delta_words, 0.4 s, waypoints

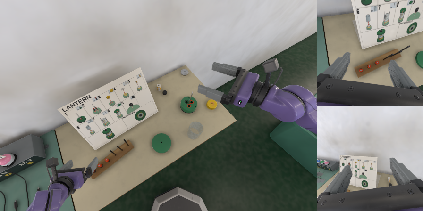R 148 364 291, -82 17 55, 56 -2 83, 94. L -331 625 71, -6 78 62, 100 0 10, 94. Base. Camera 814, -3 88 47, 100 3 0

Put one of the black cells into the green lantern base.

R left 78 down 113 near 49 tipnear 10 ccw 3 tipright 18 close 73 L left 61 up 2 near 35 tipnear 18 ccw 6 tipright 2
